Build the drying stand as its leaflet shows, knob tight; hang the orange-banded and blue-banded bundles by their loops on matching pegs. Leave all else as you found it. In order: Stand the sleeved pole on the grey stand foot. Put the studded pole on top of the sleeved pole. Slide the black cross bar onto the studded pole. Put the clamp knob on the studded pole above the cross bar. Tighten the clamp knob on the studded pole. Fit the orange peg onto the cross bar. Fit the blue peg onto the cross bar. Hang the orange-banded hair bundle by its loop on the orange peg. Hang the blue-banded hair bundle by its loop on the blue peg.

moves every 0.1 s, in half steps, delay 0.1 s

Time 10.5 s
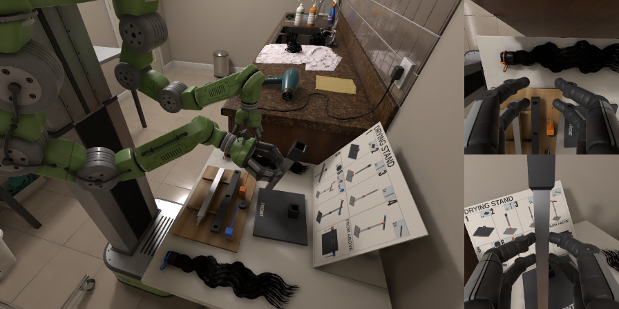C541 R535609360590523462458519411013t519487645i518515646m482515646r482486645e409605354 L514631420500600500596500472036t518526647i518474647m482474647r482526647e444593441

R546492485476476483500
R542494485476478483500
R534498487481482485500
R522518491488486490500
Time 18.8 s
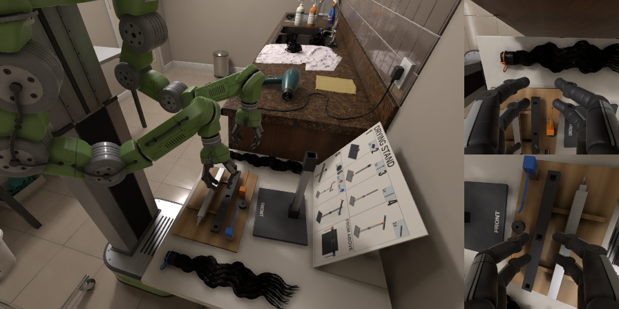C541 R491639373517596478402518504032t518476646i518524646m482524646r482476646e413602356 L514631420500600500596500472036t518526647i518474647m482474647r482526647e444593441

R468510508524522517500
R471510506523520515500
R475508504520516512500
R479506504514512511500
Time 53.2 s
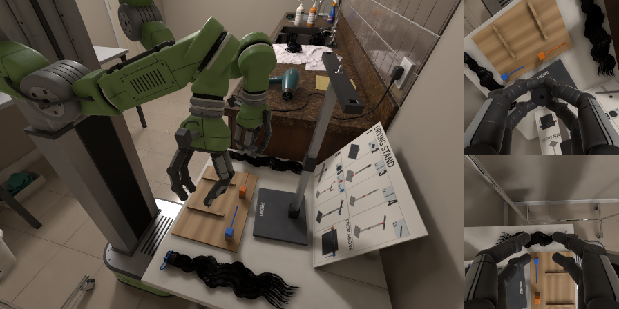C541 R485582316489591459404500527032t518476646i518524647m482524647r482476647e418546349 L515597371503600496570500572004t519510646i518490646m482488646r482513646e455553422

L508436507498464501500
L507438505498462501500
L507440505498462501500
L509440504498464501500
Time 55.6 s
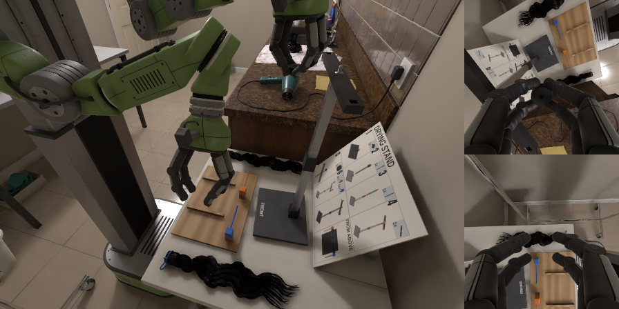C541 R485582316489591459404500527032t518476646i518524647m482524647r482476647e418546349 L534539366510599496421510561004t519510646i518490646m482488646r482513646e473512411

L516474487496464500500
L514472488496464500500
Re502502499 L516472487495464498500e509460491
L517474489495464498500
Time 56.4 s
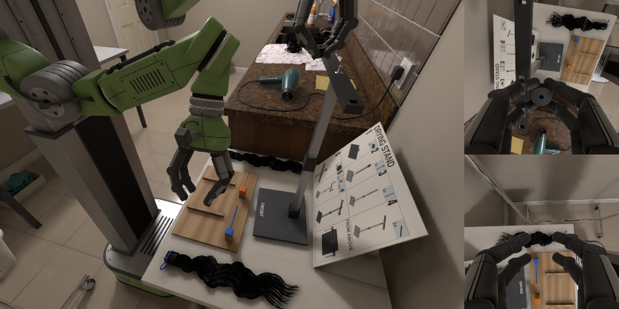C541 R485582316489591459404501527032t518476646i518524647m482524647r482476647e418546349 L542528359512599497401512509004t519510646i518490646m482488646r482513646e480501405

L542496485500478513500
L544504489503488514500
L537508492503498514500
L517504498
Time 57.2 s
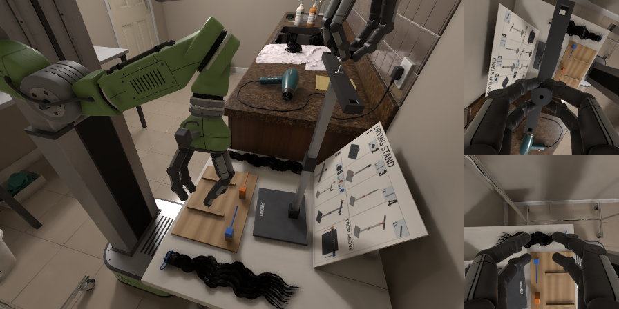C541 R485582316489591459404501527032t518476646i518524647m482524647r482476647e417546349 L552528355500600500400500496004t519510646i518490646m482488646r482513646e493490399

hold
L499502503
L497502504
L496500505
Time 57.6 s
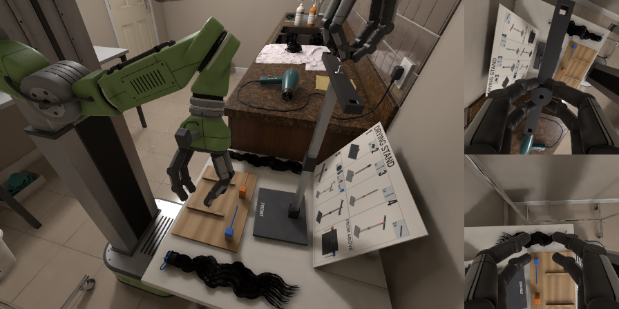C541 R485582316489591459404500527032t518476646i518524647m482524647r482476647e418546349 L552529355500600500400500496004t519510646i518490646m482488646r482513646e493490399

hold
hold
L496500505
L494504505502500499500
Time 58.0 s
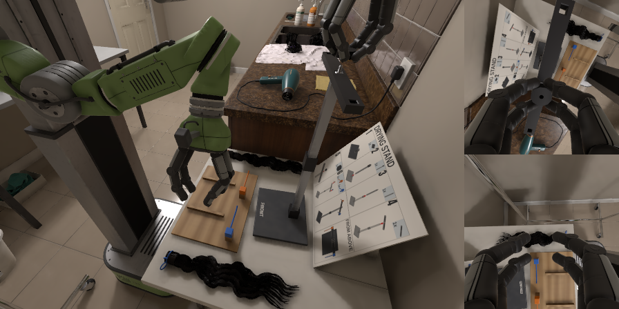C541 R485582316489591459404501527032t518476646i518524647m482524647r482476647e417546349 L552528356500600500400500496004t519510646i518490646m482488646r482513646e493491399

L493506504
L495508503
L495508503
L496508505
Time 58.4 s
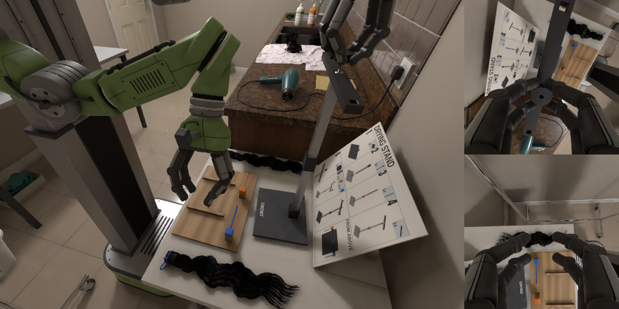C541 R485582316489591459404500527032t518476646i518524647m482524647r482476647e417546349 L552530356500600501400500496004t519510646i518490646m482488646r482513646e492492399

L497508504
L497508504
L497508504
L497506504
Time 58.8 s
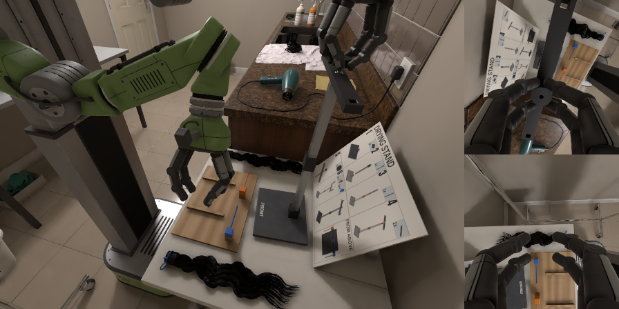C541 R485582316489591459404500527032t518476646i518524647m482524647r482476647e417546349 L552532356500600501400500496004t519510646i518490646m482488646r482513646e492494399

L496504505
hold
hold
L496500502
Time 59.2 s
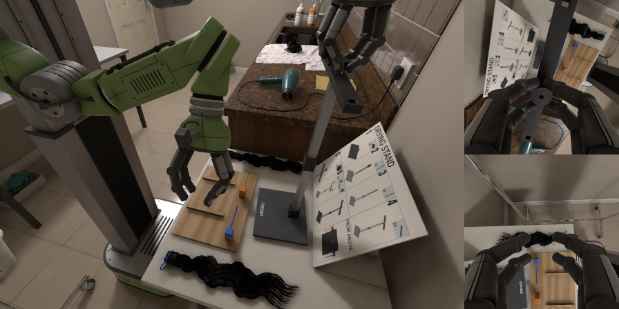C541 R485582316489591459404500527032t518476646i518524647m482524647r482476647e417546349 L552533356500600501400500496004t519510646i518490646m482488646r482513646e492495399

hold
hold
L497500504500546500500
L497500504500592500500
L497500504500606500500
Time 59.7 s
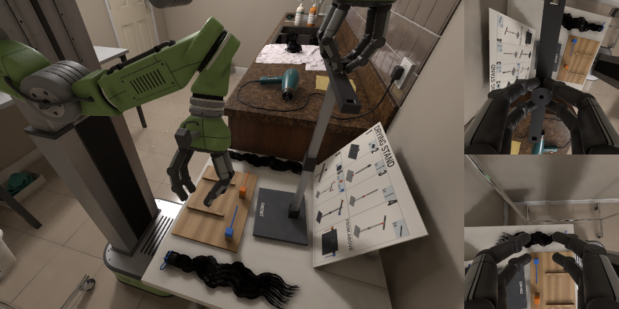C541 R485582316489591459404500527032t518476646i518524647m482524647r482476647e418546349 L552533356500600501402500520004t519510646i518490646m482488646r482513646e492495399

L497500504500606500500
L496500502499606503500
L496500502501608502500e504496500
L497500504500608500500
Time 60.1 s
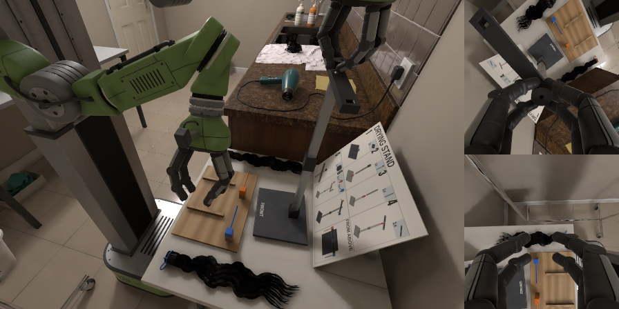C541 R485582316489591459404501527032t518476646i518524647m482524647r482476647e417546349 L552533356500600500447500585004t519510646i518490646m482489646r482513646e491490400

L497500504500606500500e502498499
L497500504501606502500e504500498
L496500502501608502500e505502497
L496500502500608500500e504500498
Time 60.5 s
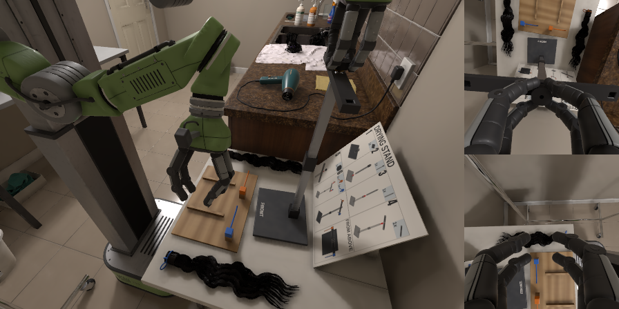C541 R485582316489591459404500527032t518476646i518524647m482524647r482476647e418546349 L552533356500600501525500597004t519510646i518490646m482489646r482512646e491491400

L497500504500608500500e502502499
L497500504501606502500e504500498
L497500504501606502500e504500498
L496500502500608500500
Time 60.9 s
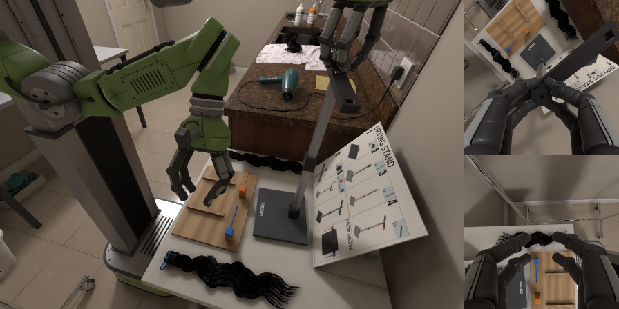C541 R485582316489591459404500527032t518476646i518524647m482524647r482476647e418546349 L552533356499600501588500548004t519510646i518490646m482489646r482512646e491491399

L496500502500608500500e500498500
L496500502500608500500e504504498
L497500504498606501500e504504498
L497500504500606500500e502502499
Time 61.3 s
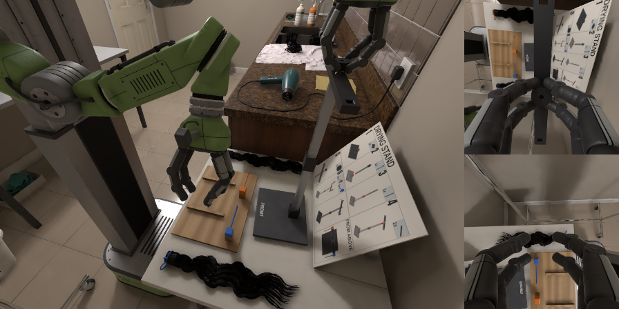C541 R485582316489591459404501527032t518476646i518524647m482524647r482476647e418546349 L552533356500600501595501469004t519510646i518490646m482489646r482512646e491490399

L497500504500608500500e502502499
L496500502500608500500e502502499
L497500504500606500500e502502499
L497500504501606502500e502502499
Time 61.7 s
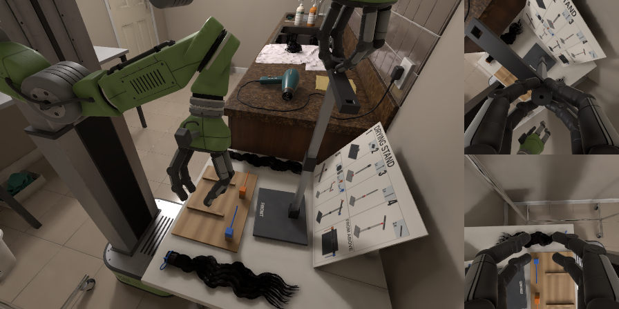C541 R485582316489591459404500527032t518476646i518524647m482524647r482476647e418546349 L552534356500600501543501410004t519510646i518490646m482489646r482512646e491490399

L497500504501608502500e504504498
Re504494498 L496500502498608501500e502506499
L496500502498606501500e501504502
L497500504500608500500
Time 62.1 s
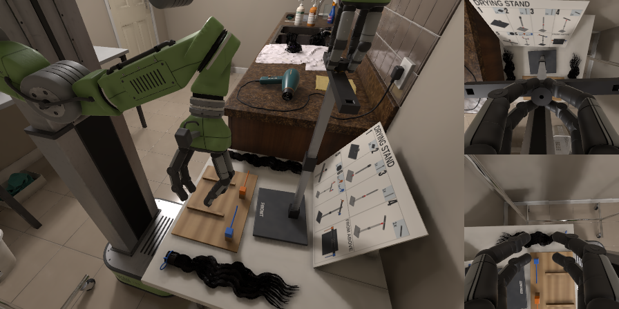C541 R485582316489591459404500527032t518476646i518524647m482524647r482476647e418546349 L552533356500600501464501407004t519510646i518490646m482489646r482512646e491491399

L497500504500600500500e501492502
R498498501 L496500502501562502500
L497500504500522500500
hold
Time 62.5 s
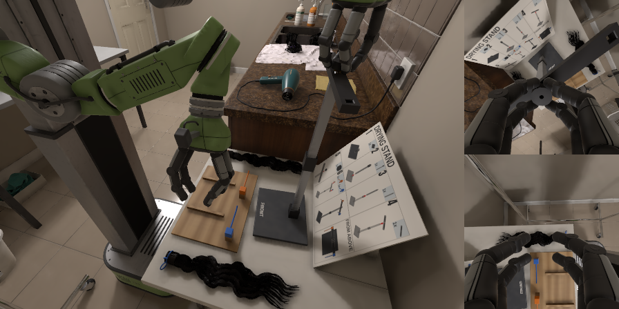C541 R485582316489591459404500527032t518476646i518524647m482524647r482476647e417546349 L552534356500600501418501442004t519510646i518490646m482489646r482512646e491489400

hold
L497500504500454500500t500498500i501504499m501505499r501495498
L497500504500408500500t500499500i500501500m500502500r500498500
L496500502500394500500t500501500i500499500m500499500r500501500
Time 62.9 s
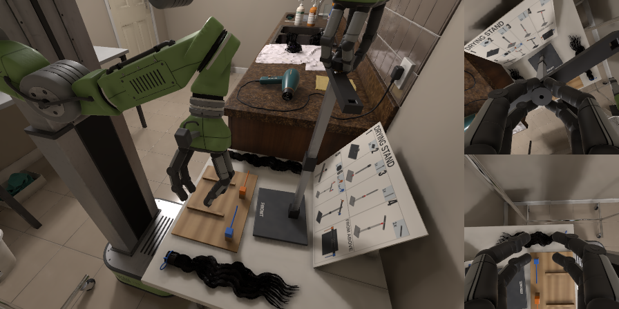C541 R485582316489591459404500527032t518476646i518524647m482524647r482476647e417546349 L552533356501600501434501425004t519510646i518490646m482488646r482512646e491490400

L496500502499394498500i500498500r500502500
L496502502499392498500t500502500i500498500m500498500r500502500e504516498
L497502504497392499500t500503500i500497500m500498500r500503500e503504501
L497500504497394499500t500507500i500493500m500495500r500506500
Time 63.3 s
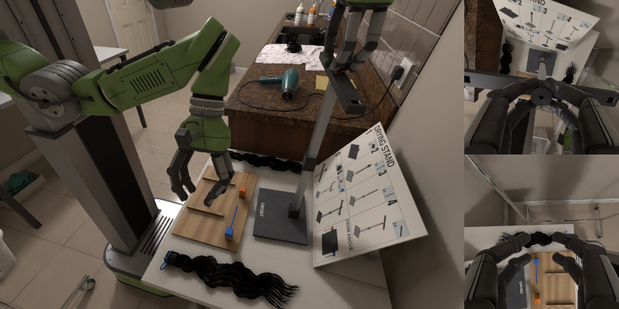C541 R485582316489591459404500527032t518476646i518524647m482524647r482476647e417546349 L552534356501600501509501400007t519512646i518489646m482486646r482514646e492494399

L497498504500394500500i500492501m500494500r500507501e504502498
L497498504500392500500m500496500r500504501e504496498
L495498503499392498500i500498500m500498500r500500501e502496499
L495498503499394498500r500498500e500496500
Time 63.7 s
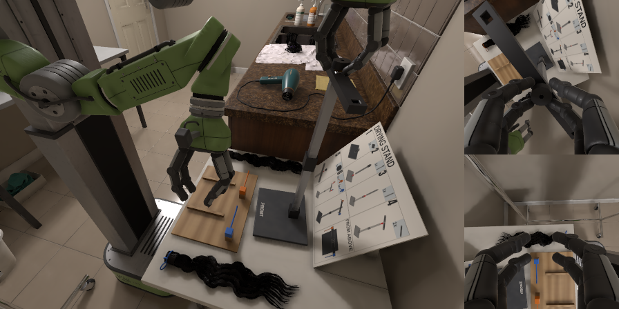C541 R485582316489591459404500527032t518476646i518524647m482524647r482476647e417545349 L552534356500600500579500438021t519518646i518481647m482481647r482520647e492495399

L496496502499394498500e504498498
L497500504500394500500e504500498
L497500504500392500500e504500498
L497498504499392498500e504500498
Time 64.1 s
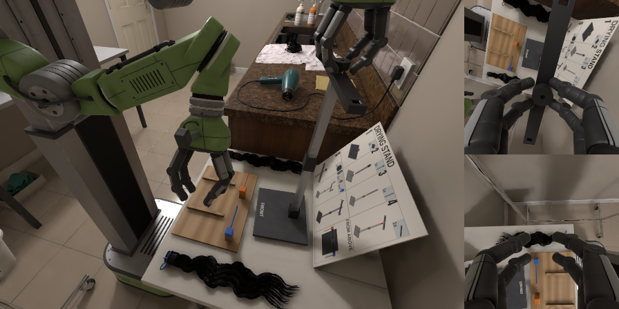C541 R485582316489591459404500527032t518476646i518524647m482524647r482476647e417545349 L552534356501600501599499515020t519518646i518482646m482481647r482519647e492495399

L497498504499394498500e502500499
L497498504499394498500e504498498
L497498504499392498500e504498498
L496498502497394499500e504498500
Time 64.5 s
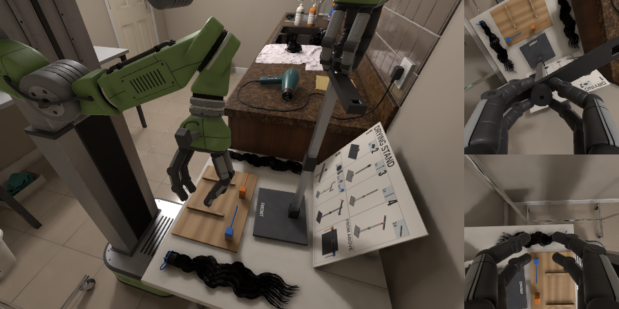C541 R485582316489591459404500527032t518476646i518524647m482524647r482476647e417545349 L552534356501600501557498582020t519518646i518482646m482481647r482519647e492495399

L496498502497394499500e504500500
L496498505499394498500e504500498
L497498504499394498500e504500498
L497498504497392499500e504498500
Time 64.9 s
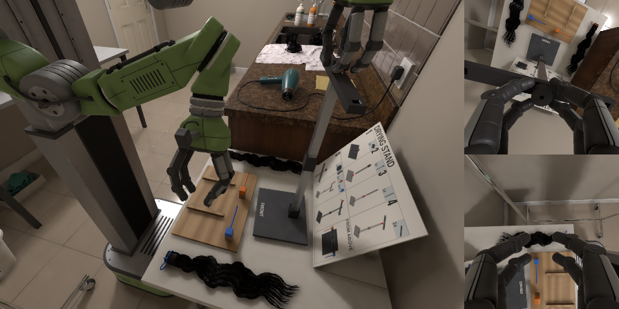C541 R485582316489591459404500527032t518476646i518524647m482524647r482476647e417545349 L552534356501600501480499598020t519518646i518482646m482481647r482519647e492495399

L497498504497392499500e504498500
L496498505500394500500e504498498
L495498503500394500500e504498498
L496498502499394498500e504504498
